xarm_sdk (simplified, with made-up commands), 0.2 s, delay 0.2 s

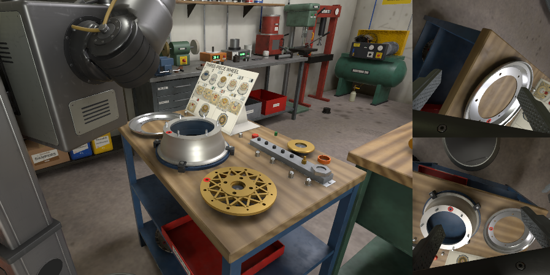R 316 23 386, 0 0 -100, 0 100 0, 110. L 449 270 99, 56 -10 -82, 81 -15 57, 110. Base. Camera -295 -621 477, 80 42 -43, 46 -89 -1
right.set_servo_cartesian([315.9, 23.1, 386.1, -180.0, 0.0, 179.9])
right.set_gripper_position(850)
left.set_servo_cartesian([448.6, 270.3, 99.2, 145.2, 0.1, 79.6])
left.set_gripper_position(850)
base.move(0.0, 0.0, 0.0)

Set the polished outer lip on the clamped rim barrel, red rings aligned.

right.set_servo_cartesian([315.9, 22.9, 386.2, -180.0, 0.0, 180.0])
left.set_servo_cartesian([448.9, 220.6, 103.6, 145.1, 0.2, 79.5])
left.set_gripper_position(442)
base.move(0.1, 0.0, 0.0)
